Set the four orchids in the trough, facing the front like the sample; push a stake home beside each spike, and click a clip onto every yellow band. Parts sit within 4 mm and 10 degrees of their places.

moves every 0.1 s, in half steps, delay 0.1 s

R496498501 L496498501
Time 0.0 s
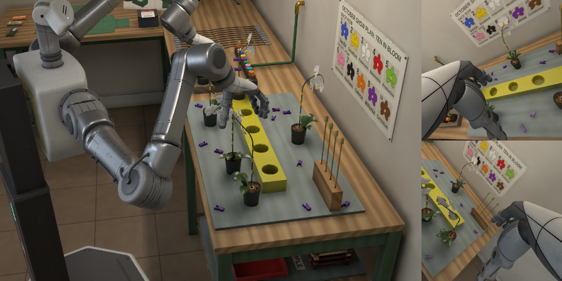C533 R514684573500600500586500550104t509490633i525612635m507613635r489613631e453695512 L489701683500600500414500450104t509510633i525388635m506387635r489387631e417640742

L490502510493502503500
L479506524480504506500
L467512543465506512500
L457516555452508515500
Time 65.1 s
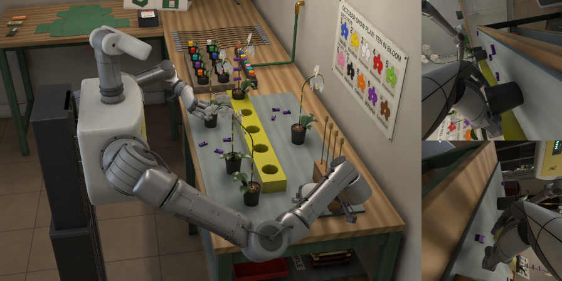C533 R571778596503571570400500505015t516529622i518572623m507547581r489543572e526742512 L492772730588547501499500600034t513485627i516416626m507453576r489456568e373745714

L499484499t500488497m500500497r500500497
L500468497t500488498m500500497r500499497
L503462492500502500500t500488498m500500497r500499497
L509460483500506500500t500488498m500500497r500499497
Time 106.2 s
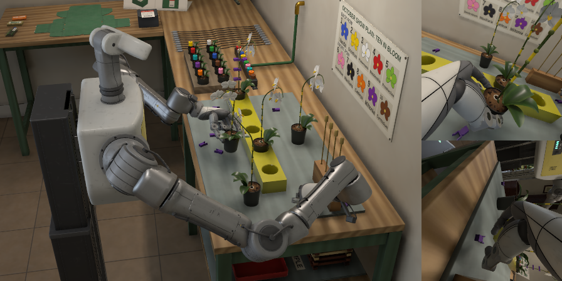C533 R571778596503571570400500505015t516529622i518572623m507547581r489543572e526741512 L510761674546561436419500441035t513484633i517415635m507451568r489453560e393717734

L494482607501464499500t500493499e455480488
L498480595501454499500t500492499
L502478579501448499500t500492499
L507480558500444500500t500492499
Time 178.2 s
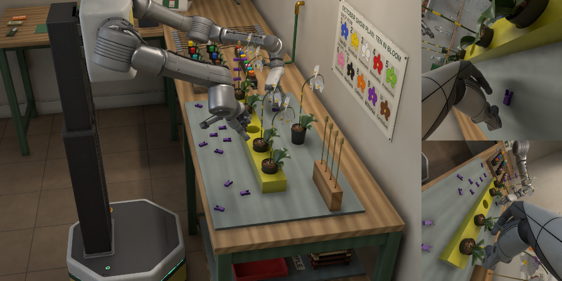C533 R521729622550586503493500600013t516530622i518572624m507547581r489544571e431634577 L565775757541589481544499590015t516471622i518428623m507453580r489457572e476716816

L496518501497486497500
hold
L498500501499498498500
hold
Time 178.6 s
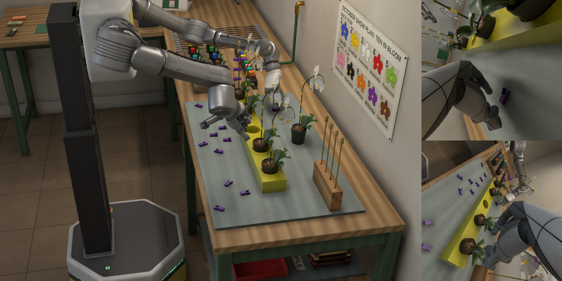C533 R521729622550586503493500600013t516530622i518572624m507547581r489544571e431634576 L565778757544588483536500593015t516471622i518428623m507453580r489457572e474719817

hold
hold
hold
L497498503
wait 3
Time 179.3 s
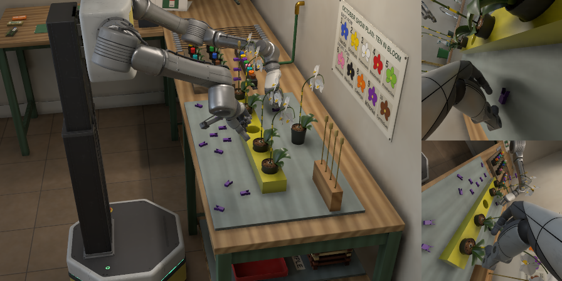C533 R521729622550586503493500600013t516530622i518572624m507547581r489544571e431634577 L565778757544588484535500594015t516471622i518428623m507453580r489457572e473719817

L497506503
L495516503
L495524503500498500500
L495524503
L497518503
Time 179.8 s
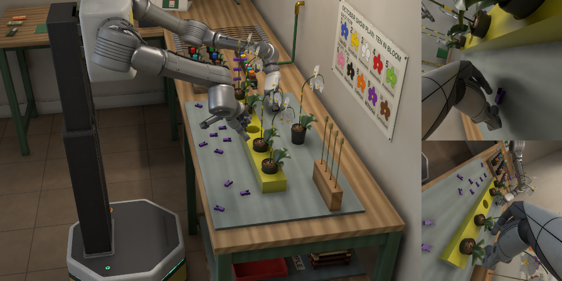C533 R521729622550586503493500600013t516530622i518572624m507547581r489544571e431634577 L564782758544588484535500594015t516471622i518428623m507453580r489457572e473720817

L497510503
L497504503
hold
Li500500501
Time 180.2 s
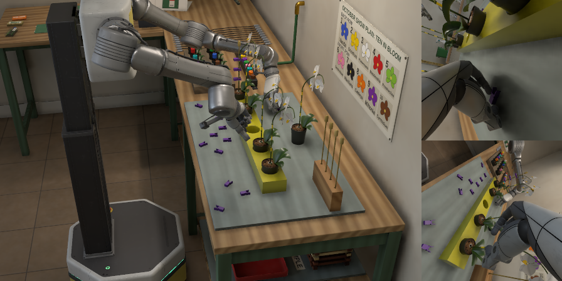C533 R521729622550586503493500600013t516530622i518572624m507547581r489544571e431634577 L564784758544588484535500594014t516471622i518428623m507453580r489457572e473721816

hold
Lt500499500i500501501
Lt501495500i501504500
hold
Lt501496500i501505500
Lt501496500
Lt501496500i501505500
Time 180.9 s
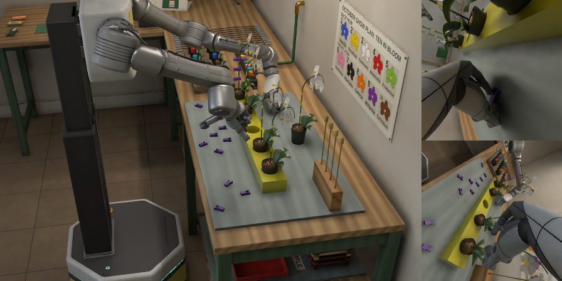C533 R521729622550586503493500600013t516530622i518572624m507547581r489544571e432634576 L564784758544588484535500594009t517467622i518429624m507453580r489457572e473721816

Lt501496500i501505500
Lt501496500
Lt501496501i501506500
Lt501496500
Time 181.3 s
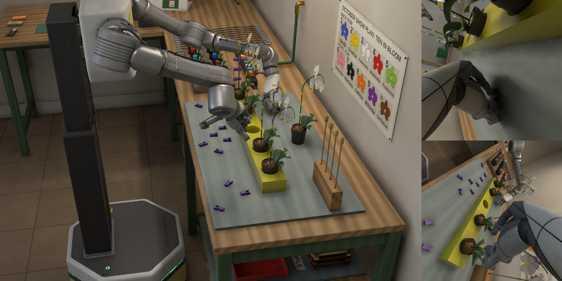C533 R521729622550586503493500600013t516530622i518572624m507547581r489544571e432634576 L564784757544588483535500594003t518461622i518431624m507453580r489457572e473721816

Lt501495500i501507499
Lt501495500i501507499
Lt500496498i501507497
Lt501486493i503518491m500500497r500500497
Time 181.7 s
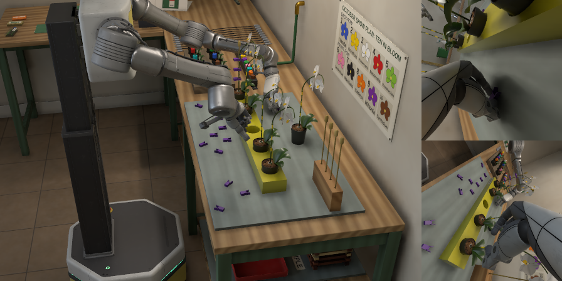C533 R521729622550586503493500600013t516530622i518572624m507547581r489544571e432634576 L564784757544588483535500594000t518458623i518431625m507453580r489457572e473721816

Lt503477487i506527484
Lt503474485i506528483m500500496r500500497
L497500503t503474486i506526485m500500497r500500497
L497486503t503474486m500500497r500500497
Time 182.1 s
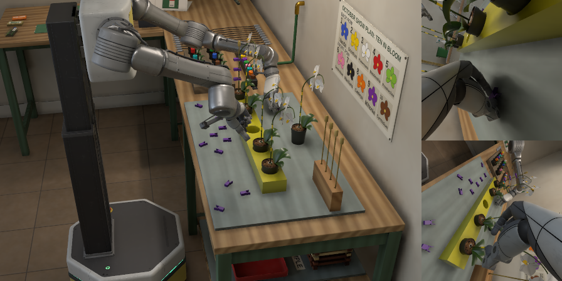C533 R521729622550586503493500600013t516530622i518572624m507547581r489544571e432634577 L564784758544588484535500594000t518457622i518434623m507453577r489456569e473721816

L499466504500502500500t503473486m500500497r500500497
L501438502500512500500t503475487i505524487m500500497r500499497
L500414500500524500500t502480491i504519491m500500497r500499497
L503390497502528499500t501486493i502514494m500500497r500499497
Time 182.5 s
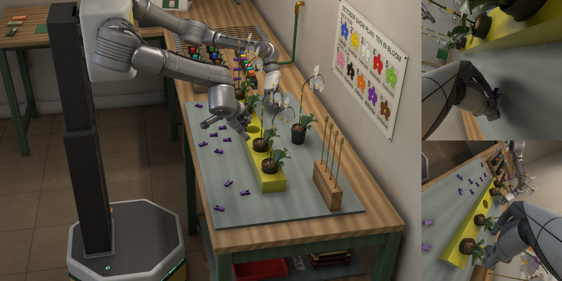C533 R521729622550586503493500600013t516530622i518572624m507547581r489544571e432634577 L564778758543588483537500593000t518457622i518434623m507453573r489456565e474719818

L503376495504528499500t502483492i501516492m500500497r500499497
L500368492504528499500t502481491i498518490m500500497
L495368489504526501500t503478489i503521489m500499498r500499498e541422497
L491366488504524501500t503475486i505523487r500499499
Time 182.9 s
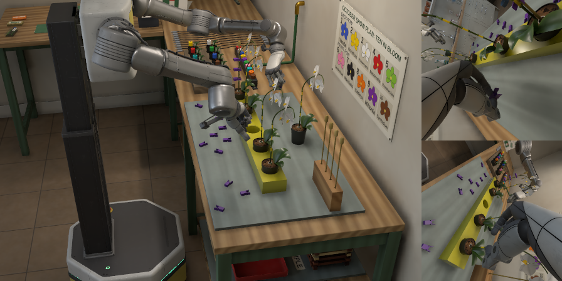C533 R521729622550586503493500600013t516530622i518572624m507547581r489544571e431634577 L565754756540588476555497583000t518458622i518434623m507453569r489455561e480707819

L484368486504524501500t504472484i506525485m500499499
L476370479504526499500t504472484i505525485
L469372475504526499500t504472484
L455380471504526499500t504472484
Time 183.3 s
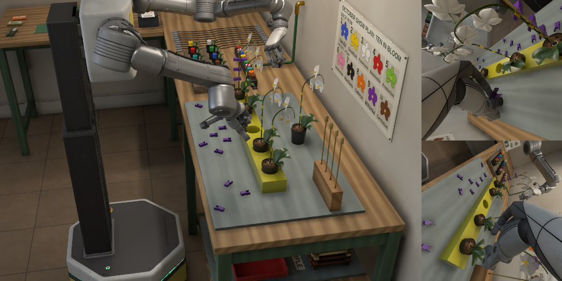C533 R521729622550586503493500600013t516530622i518572624m507547581r489544571e431634577 L562727753536589472569494572000t518458622i518434623m507452568r489454560e486692820

L441386466506528498500t504472484e517440493
L423400460506528500500t504472484e512448497
L410418456504528501500t504472484e508462498
L398438451502528501500t504472484
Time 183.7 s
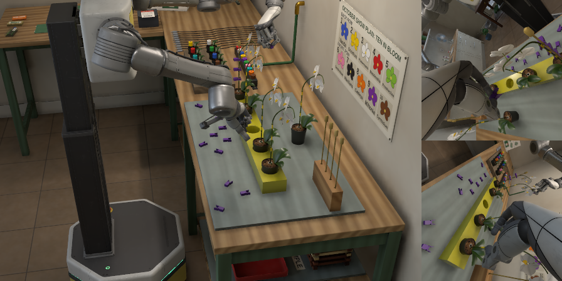C533 R521729622550586503493500600013t516530622i518572624m507547581r489544571e431634577 L551704745532590470581490558000t518458622i518434623m507452567r489454560e489681820

L389456447502530501500t504472484
L382476446502530501500t504472484
L380490447502528501500t504472484
L379506449502528501500t504472484i505525486
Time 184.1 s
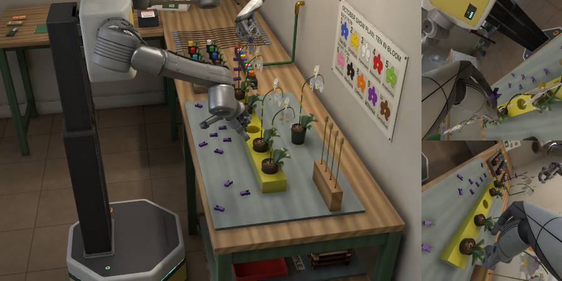C533 R521729622550586503493500600013t516530622i518572624m507547581r489544571e431634577 L526695733526590466592488538000t518458622i518434623m507452567r489454560e489679819

L379520451501530502500t504472484e504520482
L384534454501532504500t504472484
L387546456501532504500t504472484
L394562460499534504500t504472484
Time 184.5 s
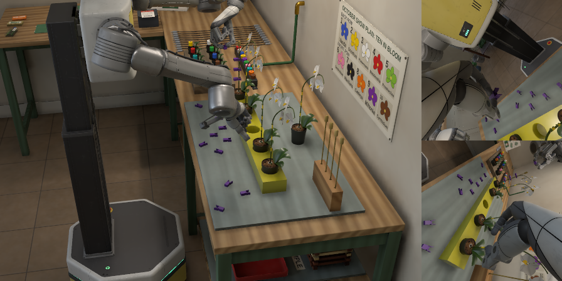C533 R521729622550586503493500600013t516530622i518572624m507547581r489544571e431634577 L504699724519591463597488520000t518457622i519434623m507452567r489454560e490682817

L400576467499536504500t504472484
L415590475499538504500t504472484
L429602482497540505500t504472484
L446614492498542507500t504472484
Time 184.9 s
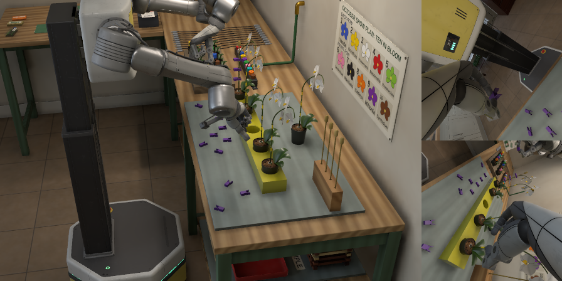C533 R521729622550586503493500600013t516530622i518572624m507547581r489544571e431634577 L484714716507591460599490495000t518457622i519434623m507452567r489454560e489694811

L463620500498544507500t504472484e485550481
L479624506498542507500t504472484e491528488
L490624511498542507500t504472484e496514486
L500626516498540507500t504472484e499512480
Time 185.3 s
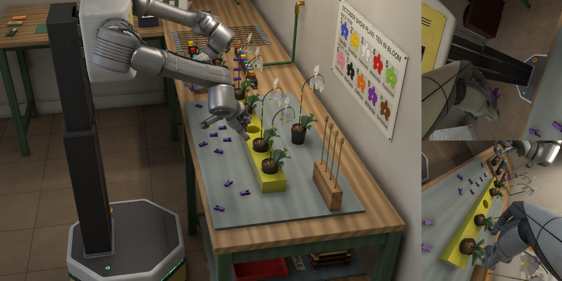C533 R521729622550586503493500600013t516530622i518572624m507547581r489544571e431634577 L475739715490590458594495465000t518457622i519434623m507452567r489454560e485706807

L508624521499540504500t504472484e499518471
L514622521499538504500t504472484e505510464
L516616521499536504500t504472484e503512456
L515594517501528502500t504472484
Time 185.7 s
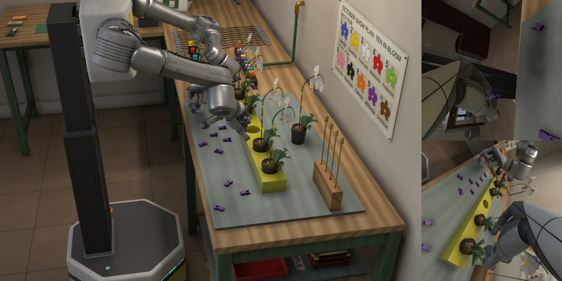C533 R521729622550586503493500600013t516530622i518572624m507547581r489544571e431634577 L476766719473589463580499440000t518457622i519434623m507452567r489454560e485709801

L509572510500520500500t504472484
L503548505499510498500t504472484
L501530504t504472484
L498512501t504472483
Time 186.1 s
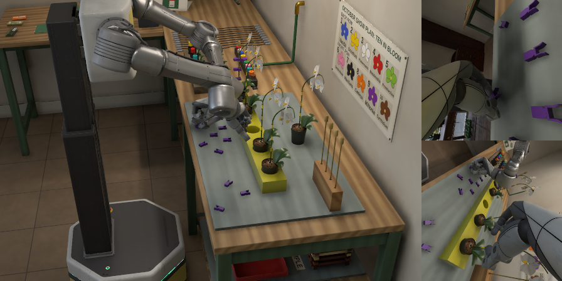C533 R521729622550586503493500600013t516530622i518572624m507547581r489544571e432634577 L478783721465588467569501428000t518457622i519434623m507452567r489454560e484714795

L498504501t503477487i503521490m500499500
Lt503477487i503520490r500499500
Lt504475486i503522488
Rt500498500i500502500 Lt503480490i500520490
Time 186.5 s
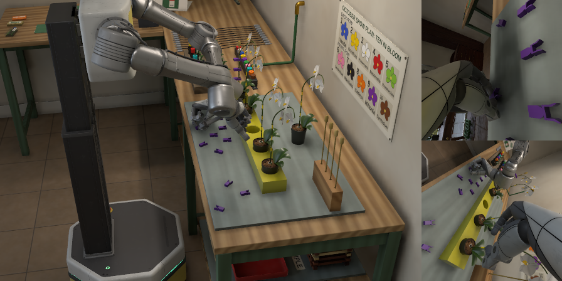C533 R521729622550586503493500600013t516530622i518572624m507547581r489544571e432634576 L478784721466588467569500428000t519457621i522434623m507451567r489454560e483714794

Rt499494500i499505500 Lt501493497i499508497r500501500
Rt499491500i499508500 L501504502500500500500t500501500i500500501
Rt498490501i499510501 Li500499500
Rt498489504i499511504
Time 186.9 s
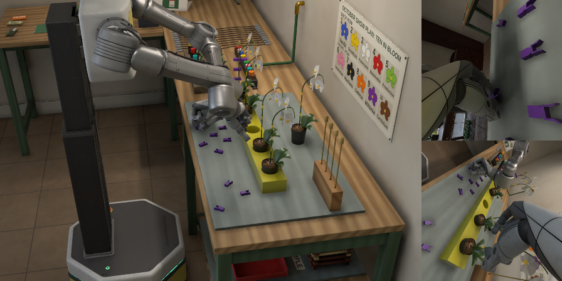C533 R521729622550586503493500600020t516525622i517576624m507547581r489544571e432634576 L478784721466588468569500428000t518458622i521434623m507451567r489454560e483714794

Rt498489507i500511507 Lt500500499i501498501
Rt497489510i500507509 Lt500502499i501496501
Rt497489508i500509507 Lt499509500i500492502m500501504r500501503
Rt498490504i500511504 Lt498511501i498490502m500501506r500501506
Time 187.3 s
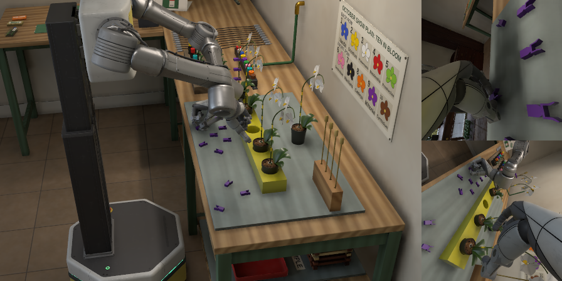C533 R521729622550586503493500600043t512510631i516591633m507547581r489544571e432634576 L478784721466588468569501428003t518461621i521433622m507451568r489454560e483714794

Rt499492501i500512502 Lt499508501i497489502m500500506r500501507
Rt499492500 Li496488503m500500506r500501506
Ri500504500 Li496489502m500501506r500501505
Li498497501m500501506r500501504
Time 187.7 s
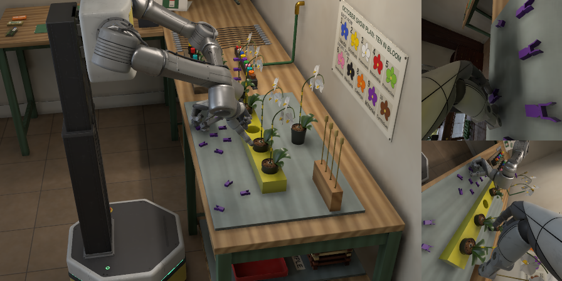C533 R521729622550586503493500600059t510500634i516604636m507547581r489544571e432634577 L479784721466588468569500428014t516469622i518427622m507452574r489455567e483714794

Lt501495499i501506499m500501502r500500501
Lt501486497i502515496m500500498r500500498
Lt502478492i504523491r500500497
R498500507 Lt501482493i503520491m500500497r500500497
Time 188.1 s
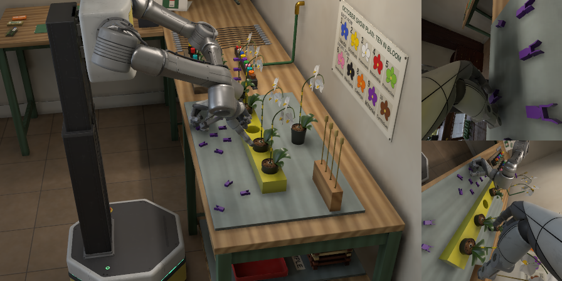C533 R521729622550586503493500600063t510497634i516605635m507547581r489544571e432634577 L478785721466588468569500428003t518462620i519433621m507453578r489456569e483714794

R496506530 Lt501488497i502511497m500500497r500500497
R493512558501500498500 Lt500494499i501506499m500500497r500500497
R491522589501496496500 Lt499499501i500500502m500500497r500500497
R490528610502492493500 L497494503t499505501i499495502m500500497r500499497
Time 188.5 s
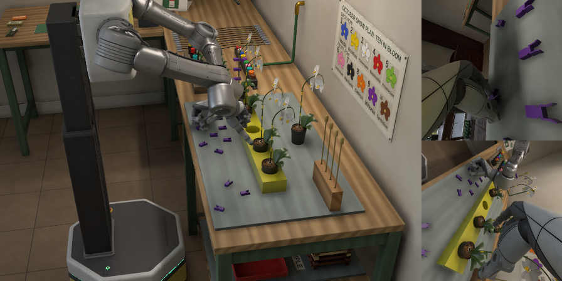C533 R521731627551586504493500600063t510497634i516605635m507547581r489544571e433635576 L478785721466588468569500428000t518460620i519436621m507453574r489456566e483714794

R490528625506486492500 L497474503
R493524628509480494500 L492452502500496500500t499503501m500500501r500500502
R499522631511474493500 L486444504500478500500t499504501m500501508r500502507
R507518635510472491500 L479446508501456498500t499506501i500498501
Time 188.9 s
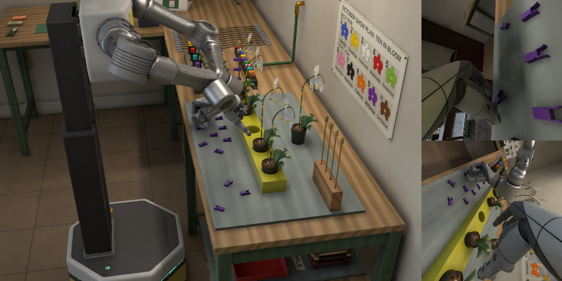C533 R520737655553584513481497598063t510497634i516605635m507547581r489544571e448647576 L478778721467588467571500430006t517465622i518431623m507453573r489456565e484712799

R515510633508476492500 L469444515503442497500m500500506r500500505e487488582
R522502629506480492500 L462438520505438497500e480486590
R531496616504488491500 L460434527505438497500
R540496605503498489500 L461434533507436496500
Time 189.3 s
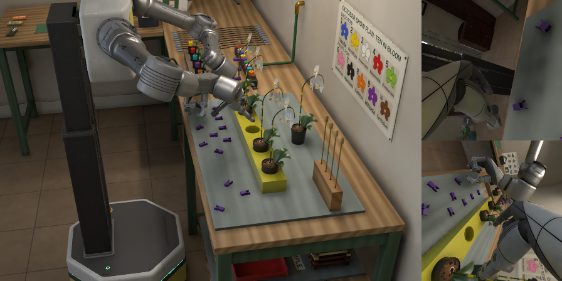C533 R523739678554581525466493594063t510497634i516605635m507547581r489544571e461658580 L473768723483590460591499459012t516470622i518429624m507453580r489457571e482710812

R548502597501508487500 L467438546508436498500
R559514588500518485500 L477442560508436498500
R569532573500532484500 L492450579506438498500
R573550555500544484500 L504458594506438498500
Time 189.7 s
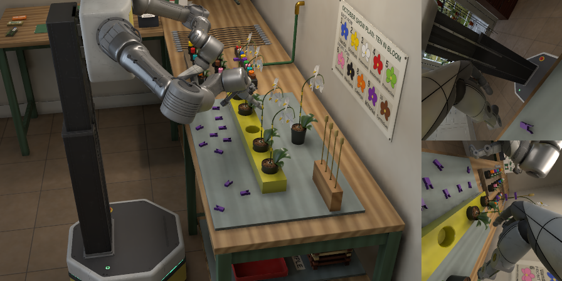C533 R534740699560576524469495595063t510497634i516605635m507547581r489544571e473682588 L468755733504593463600497504013t516470622i518429624m507453580r489456571e473705833

R573570532497556482500 L517466609504436499500
R573584516495560481500 L525472618504436499500
R567588503495560481500 L531478618501440498500
R561584494493556483500 L532482614499444498500
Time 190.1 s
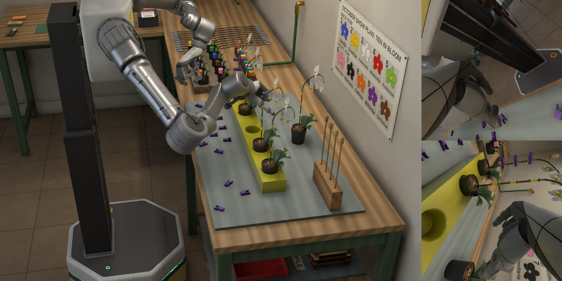C533 R550753706572569499503498600063t510497634i516605635m507547581r489544571e472719605 L472747754521594472588495547013t516470623i518429624m507453580r489456571e454696858

R546568488493542487500 L532484612497442497500
R534548489494528491500 L530486612497440497500
R518524491497516495500 L526484607497440495500
L523484602494438493500
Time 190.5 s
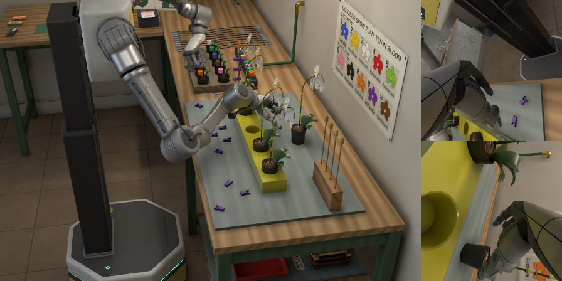C533 R561767704573563473534500594063t510497634i516605635m507547581r489544571e466740624 L480744782533593483556495583013t516470623i518429624m507453580r489456571e422679876

L517482597493438489500e395414524
R499502496 L514482598493438489500
L513478604495438489500
R499500498 L513476610495440489500
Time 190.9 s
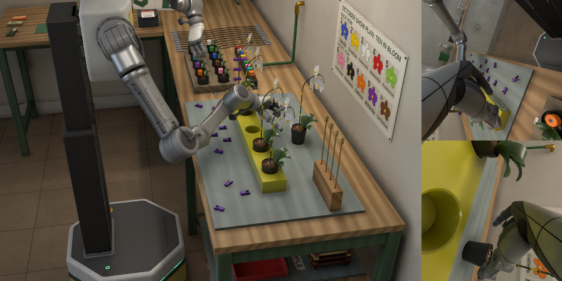C533 R561767703573562472536500593063t510497634i516605635m507547581r489544571e465740624 L484740800543590494520497598013t516470623i518429624m507453580r489456571e406665879

L509474613497450488500
L508474610499460490500
L507478587500474494500
L504484561499486498500
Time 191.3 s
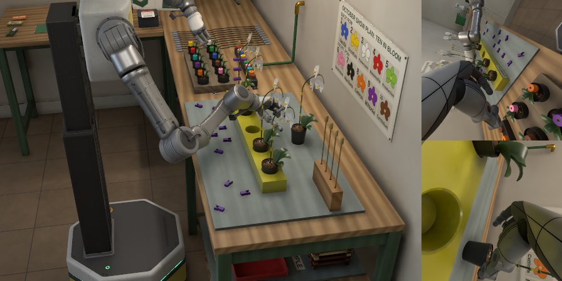C533 R561768703573562472536500593063t510497634i516605635m507547581r489544571e465740624 L487735827549587510480500598013t516470623i518429624m507453580r489456571e391643876

L502490532500494500500
hold
hold
L495498497502500499500
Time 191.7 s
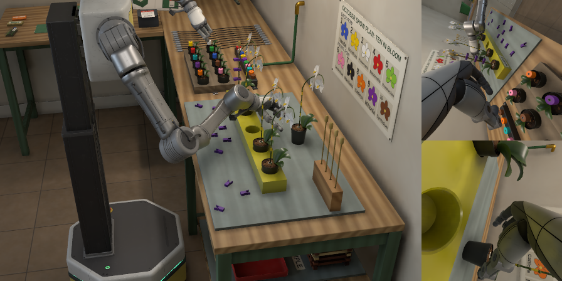C533 R561768703573562472536500593063t510497634i516605635m507547581r489544571e465740624 L488734833548587511476501597013t516470623i518429624m507453580r489456571e390640875

hold
hold
hold
hold
L499498496
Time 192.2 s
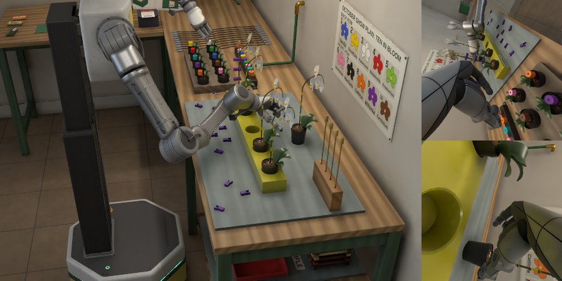C533 R561768703573562472536500593063t510497634i516605635m507547581r489544571e465740624 L488734833549587512476500597013t516470623i518429624m507453580r489456571e390640875

R501498496
hold
L499498496
R498498499
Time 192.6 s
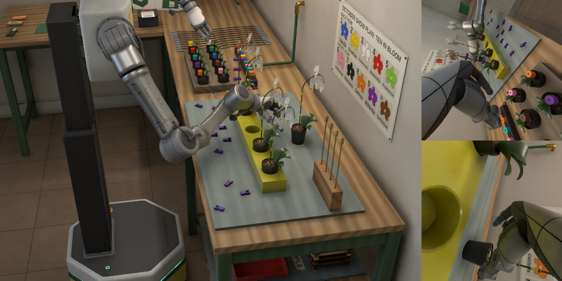C533 R562768703573562472536500593063t510497634i516605635m507547581r489544571e466740624 L488734833549587512476500597013t516470623i518429624m507453580r489456571e390640875

hold
R505500495t500503500i500497500
R516506490499500498500t501504500i500495500
R531510484t501504500
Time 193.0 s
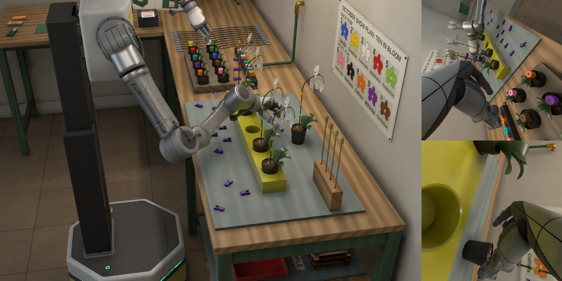C533 R562768703573562472536500593060t510499634i516603636m507547581r489544571e466740624 L488734833549587512476500597013t516470623i518429624m507453580r489456571e390641875

R542514480t501504500i500496500
R548514477502498499500t501504500i500495500
R546512478t500501500i500499500
R535504483t500511500i500489500m500500498r500500499
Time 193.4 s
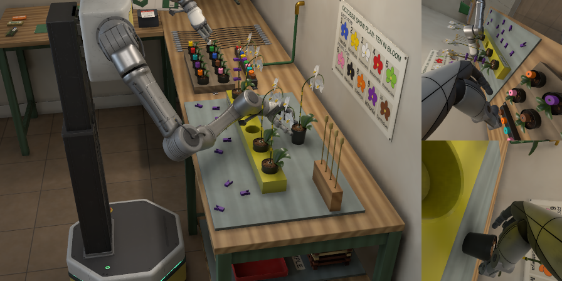C533 R572771699574561472535500594052t511504634i516597636m507547581r489544571e468738624 L488734833549587512476500597013t516470623i518429624m507453580r489456571e390641875

R520500489t500501500i500499500m500500499r500500501
R509498494t500507500i500494500r500499500
Rt500497500i500504500m500500501r500500501
hold
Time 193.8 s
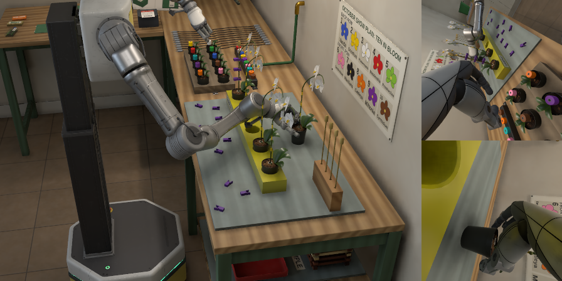C533 R576772697574561472535500594044t512509634i516592636m507547580r489543571e471737625 L488734833549587512476500597013t516470623i518429624m507453580r489456571e390640875

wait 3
R498498499
hold
hold
R499500496t500502499i500498498
R503502495t501503498i500496497
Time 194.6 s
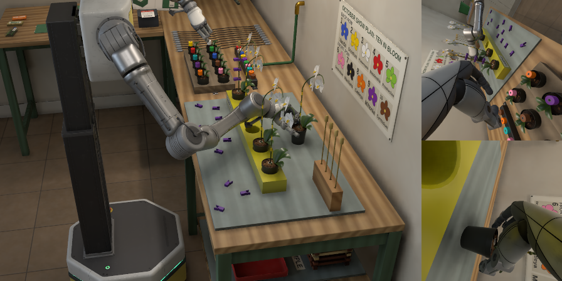C533 R576772697574561473535500594048t511506634i516595636m507547580r489544572e471737625 L488734833549587512476500597013t516470623i518429624m507453580r489456571e390640875

Rt501504497i500495496
Rt501504495i500495495
Rt501504495i500496495
Rt501504495i500496495
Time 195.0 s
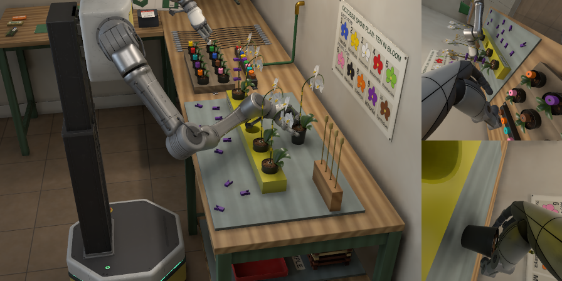C533 R576772697574561473535500594039t513512630i516588630m507547580r489544572e471737625 L488734833549587512476500597013t516470623i518429624m507453580r489456571e390640875

Rt501504495i500496495
Rt501504496i500495496
Rt500502501i500497501r500500499
Rt500505502i501493501m500500497r500500497
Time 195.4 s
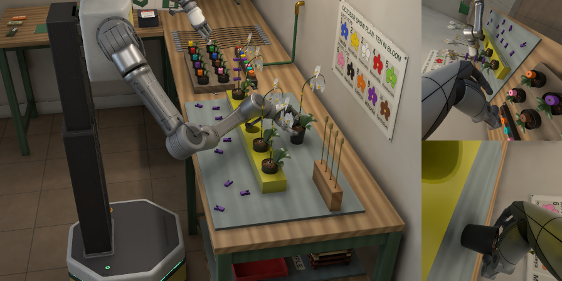C533 R576772697574561473535500594035t514515624i516586625m507547580r489544572e471737625 L488734833549587512476500597013t516470623i518429624m507453580r489456571e390640875

Rt500511501i501489500
Rt500512500m500500496r500500497
Rt500513498i501489497m500500497r500500497
Rt500512497m500500497r500500497
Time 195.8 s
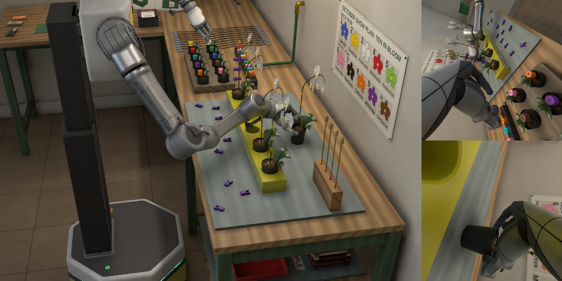C533 R576772697574561473535500594034t513516627i516584627m507547576r489544568e471737625 L488734833549587512476500597013t516470623i518429624m507453580r489456571e390640875

R498496499t500512497m500500497r500500497
R498484499t500512498m500500497r500501497
R498468499t500512498m500500497r500501497
R490452501t500512498m500500497r500501497
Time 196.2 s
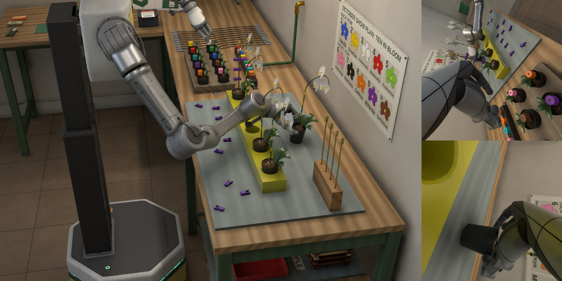C533 R576770697574561473535500594034t514516626i516584626m507547573r489544564e471736624 L488734833549587512476500597013t516470623i518429624m507453580r489456571e390640875

R477444500t500512498m500500497r500501497
R452444505t500512499m500501497
R425448507500502500500t500512499r500501498
R407458510t500512499m500501498r500501499e475506476
